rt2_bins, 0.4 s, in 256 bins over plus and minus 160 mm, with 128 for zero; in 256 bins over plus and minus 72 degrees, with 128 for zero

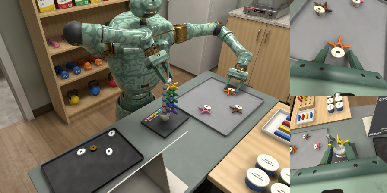R 507 -40 1009, 63 28 -72, 40 -92 0, 37. L 440 448 777, 32 -60 -73, -88 -47 0, 60. Base. Camera 1227 -463 1503, -75 32 -58, 40 91 -1

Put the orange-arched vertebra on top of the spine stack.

0 128 128 123 128 128 128 191 128 128 127 128 128 128 116 128 128 128
